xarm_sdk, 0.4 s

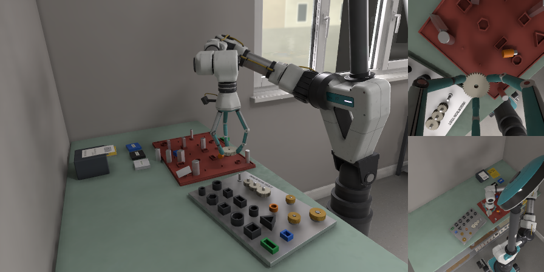R 468 -110 927, -1 -1 -100, -95 -31 1, 47, tips 0 -29 199, 26 15 199, -26 15 200. Base. Camera 806 703 1301, -28 -90 -34, -95 31 -5
arm.set_servo_cartesian([468.3, -109.6, 927.5, 179.4, -0.6, -72.1])
arm.set_gripper_position(230)
arm.move_thumb(0.0, -29.4, 199.1)
arm.move_index(26.3, 15.2, 199.4)
arm.move_middle(-26.4, 14.9, 199.5)
base.move(0.0, 0.0, 0.0)

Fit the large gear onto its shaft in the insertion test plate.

arm.set_servo_cartesian([473.7, -12.3, 908.0, 179.9, 0.1, -63.9])
arm.set_gripper_position(157)
arm.move_thumb(0.0, -21.8, 197.7)
arm.move_index(15.6, 9.3, 196.6)
arm.move_middle(-15.7, 9.1, 196.7)
